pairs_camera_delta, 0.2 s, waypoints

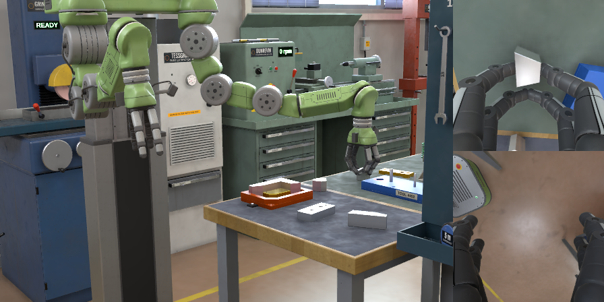R -184 -8 1352, 13 98 15, 26 11 -96, 126, tips 18 -74 147, 18 74 147, -18 74 147, -18 -74 147. L 445 68 1930, 2 98 19, 69 12 -71, 23, tips 19 19 146, 18 -21 146, -18 -5 141, -18 4 141. Base. Camera 476, -3 -98 -19

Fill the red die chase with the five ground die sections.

R: position x=-1 y=+0 z=+0 rotation rx=+0.1 ry=-0.5 rz=-0.2 | L: position x=-1 y=-2 z=-1 rotation rx=+0.0 ry=-0.4 rz=-0.5 grip=-15 thumb thumb_x=-1 thumb_y=-34 thumb_z=-20 index index_x=+0 index_y=+48 index_z=-31 middle middle_x=+0 middle_y=+30 middle_z=-21 ring ring_x=+0 ring_y=-30 ring_z=-21 | base forward=+0 left=-1 turn_left=+0.0
